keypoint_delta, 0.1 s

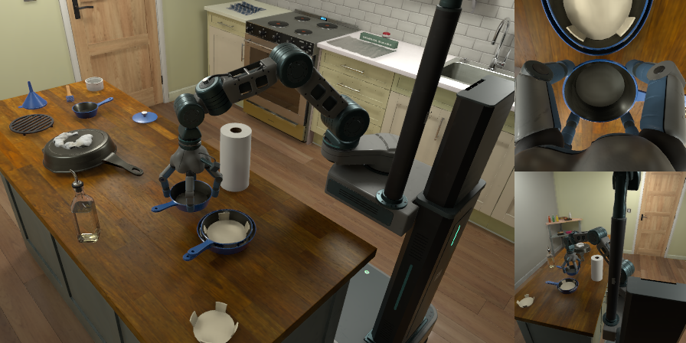R -151 730 954, -1 100 0, -100 -1 -8, 115, tips 0 -66 157, 66 0 158, 0 69 158, -68 0 157. Base. Camera 818, 3 56 83, 100 -5 0

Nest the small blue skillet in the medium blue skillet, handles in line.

R541494467486499505517501495t500529497i458501493m498455493r545501493 B500500500
